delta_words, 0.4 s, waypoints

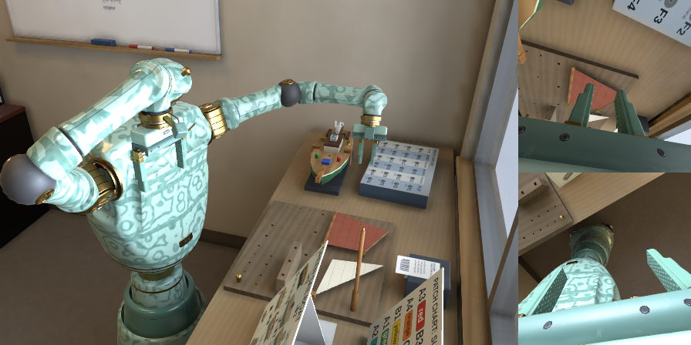R -215 522 899, 0 100 0, -55 0 -84, 110. L 356 776 1414, -9 92 -37, 97 -1 -25, 29. Base. Camera 1800, 0 50 87, 100 1 0

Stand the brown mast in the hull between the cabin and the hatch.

R near 1 L near 1 tipaway 0 B509460369
